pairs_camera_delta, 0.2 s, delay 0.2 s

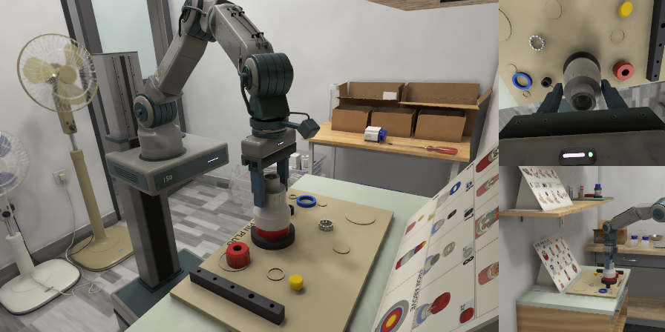R 43 53 599, 6 93 37, -65 32 -69, 66. Camera 394, -6 -92 -38

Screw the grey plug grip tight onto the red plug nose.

position x=-1 y=+0 z=-1 rotation rx=-2.9 ry=-47.9 rz=-19.5
